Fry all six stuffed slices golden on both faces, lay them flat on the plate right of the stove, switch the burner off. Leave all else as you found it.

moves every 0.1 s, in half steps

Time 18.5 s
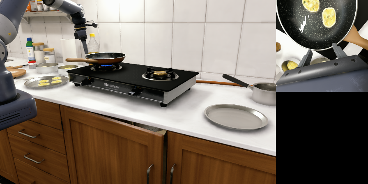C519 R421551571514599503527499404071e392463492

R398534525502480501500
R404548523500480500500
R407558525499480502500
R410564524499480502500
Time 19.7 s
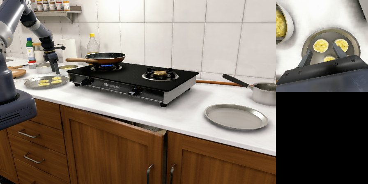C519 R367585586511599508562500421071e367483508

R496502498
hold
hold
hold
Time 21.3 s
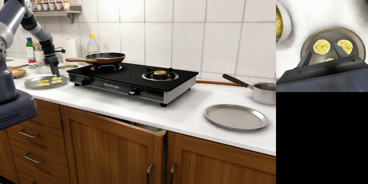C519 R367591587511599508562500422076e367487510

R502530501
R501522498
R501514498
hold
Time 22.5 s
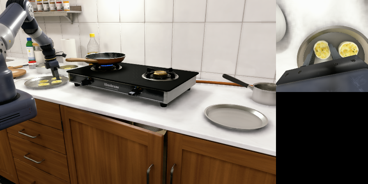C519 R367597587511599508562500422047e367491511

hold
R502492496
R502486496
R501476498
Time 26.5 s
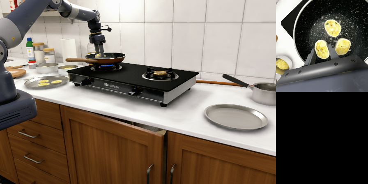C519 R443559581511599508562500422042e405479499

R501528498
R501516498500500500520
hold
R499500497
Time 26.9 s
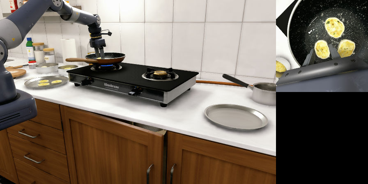C519 R443564581511599508562500422053e405481500

hold
hold
hold
hold
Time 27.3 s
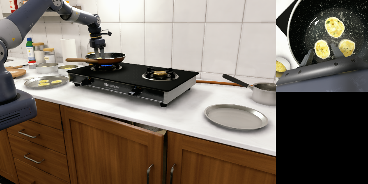C519 R443564581511599508562500422062e405481500

R501484498
R501466498
R500444496
R500430496
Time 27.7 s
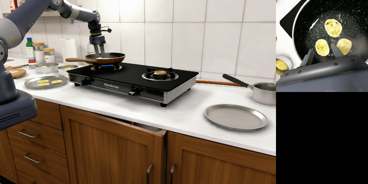C519 R443557581511599508562500422062e405479499

R499438497
R499458497
R499478497
hold
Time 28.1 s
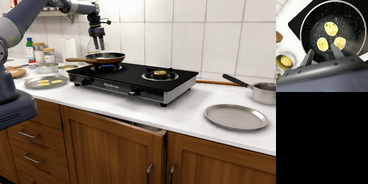C519 R443548581511599508562500422062e404477498

hold
hold
hold
B500496500
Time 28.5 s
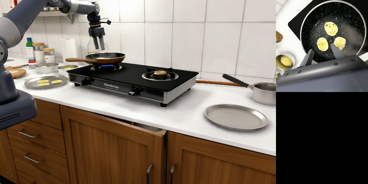C519 R443548581511599508562500422062e404477498

B501487500
B503473500
B504460500
R506498494502500501500 B504451500
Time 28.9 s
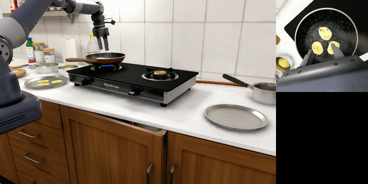C519 R452548576511599508562499422062e414477493

B505444500
B505440500
B505439500
B505442500
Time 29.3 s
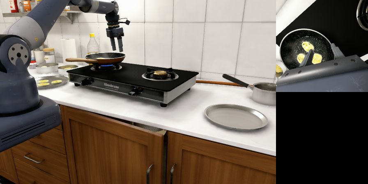C519 R475548562511599509562500422062e436476479

B505447500
R498498499 B504457500
B503467500
B502480500
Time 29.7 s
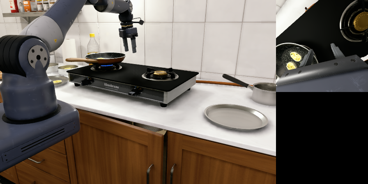C519 R492548552511599509562500422062e453476469

hold
hold
B500500500
hold
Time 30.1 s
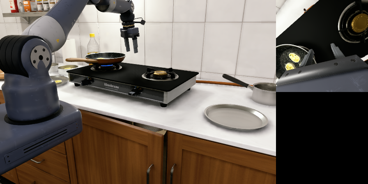C519 R493548552511599509562500422062e454476468

R500498491501502498474
R492500480504504497500
R482500461506506492500
R475500437509510487500
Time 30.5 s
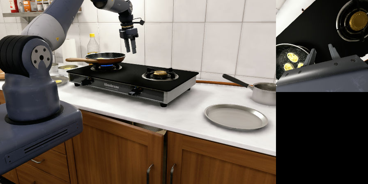C519 R492548548514598511560500420042e452469464

R465502418511514483500
R457506402513518480500
R452508390514522478500
R450508381514522474500
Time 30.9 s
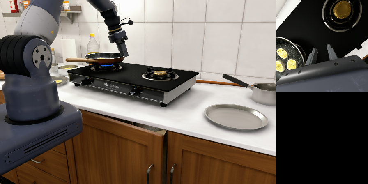C519 R483549528530594518549501413036e441450447

R448510381512522473500
R447516390512518470500
R449524400513512464500
R452530420515504458500
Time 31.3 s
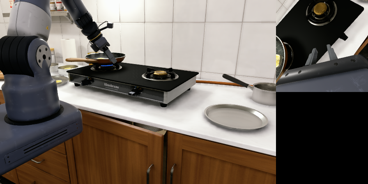C519 R471552504554581522538500408036e430442433

R453536443518494458500
R452544472520484458500
R447548497521474461500
R441548521520466470500
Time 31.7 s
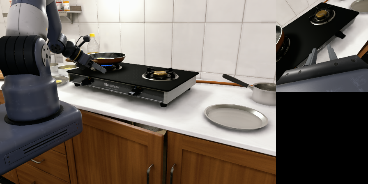C519 R459562496572557540549499413036e420448445

R440546536518462478500
R439546542517462482500
R440546545516462483500
R440544545515466485500
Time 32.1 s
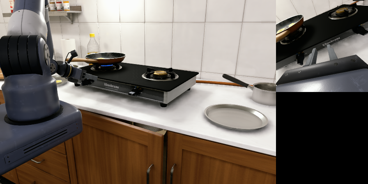C519 R446572505564539566572500430036e409464463

R441538543515472485500
R439530542513478484500
R440524540513484484500
R445518534512492486500
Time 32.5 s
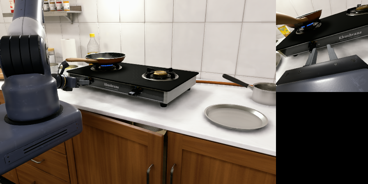C519 R432580515555525580582497444036e398480472

R454512530509496487500
R466508521506498489500
R479504514504498493500
R490502506
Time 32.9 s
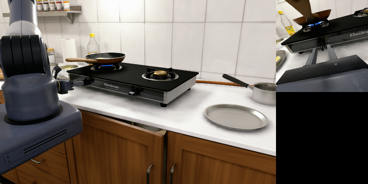C519 R424582520555516582583493445036e391487473

hold
hold
hold
hold
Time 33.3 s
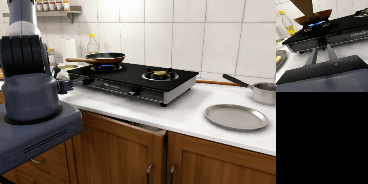C519 R423582520555516582583493445036e391488473

hold
R503498499
R504498500
hold
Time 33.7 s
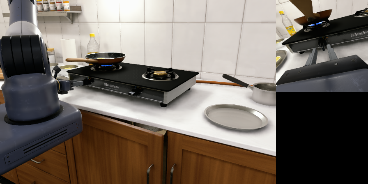C519 R424582520555516582583493445036e391487474

hold
hold
hold
hold
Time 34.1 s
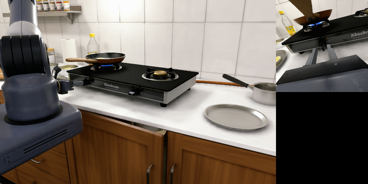C519 R424582520555516582583493445036e391487474

hold
hold
hold
R504502505
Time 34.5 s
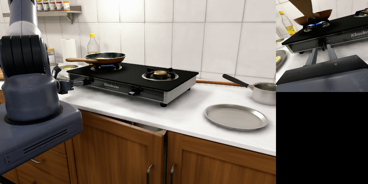C519 R424582520555516582583493445036e391487474

R510504512
R516504520
R521504525
R517504523
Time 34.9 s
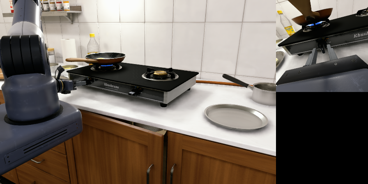C519 R427583525555516582583493445036e395489476

R513502514500500500494
R506500506
hold
hold
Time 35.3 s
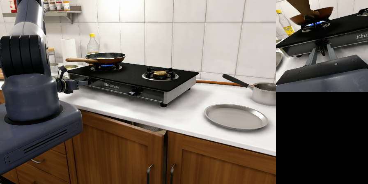C519 R428584527555516582583493445036e397489477

hold
hold
R501498498500500500494
hold
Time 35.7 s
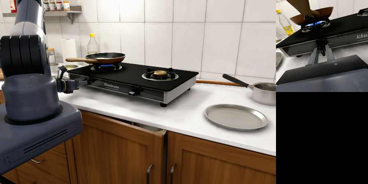C519 R428584527555516582583493445024e397489477

R501500498500500500494
hold
R501498498502500501494
hold
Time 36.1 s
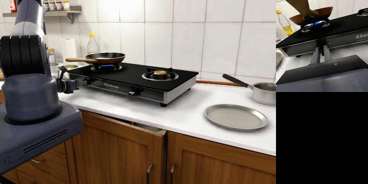C519 R429584527555516582583493445014e397489477

R497498501500500500495
hold
hold
R497498501505500507500
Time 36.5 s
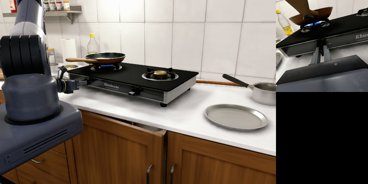C519 R429584527556516581583493445013e397489477

R497498501509502516500
R497498501514504530500
R497498501519506542500
R497500501523508551500
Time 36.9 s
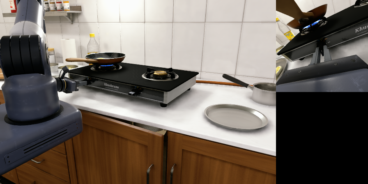C519 R429584527555519581580514442014e398487476

R497500501525510554500
R497500501524512556500
R497500501523514555500
R497500501522514552500
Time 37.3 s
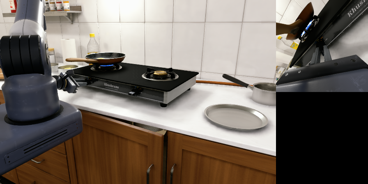C519 R429584527554526580561554442014e399483475

R497500501520514547504
R497500501515512535500
R497500501510510524517
R497500501506506514500
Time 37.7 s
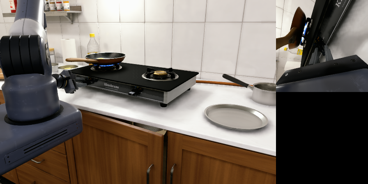C519 R428585527553530580541574446024e400482474

hold
R502498496499502502500
R500498496
R496496491
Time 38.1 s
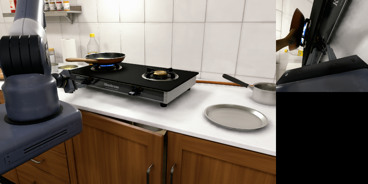C519 R428584527553531579537575445032e400481473

R491492484
R484488471
R479486464
R480488469
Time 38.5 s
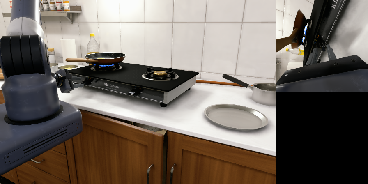C519 R425582522553531579538575445032e396479470

R489492478
R495496488
hold
hold
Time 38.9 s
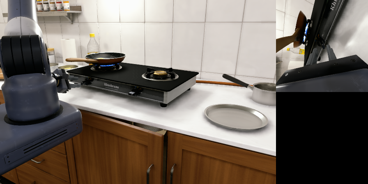C519 R423581519553531579538575445032e394478469

hold
R501498498
hold
hold
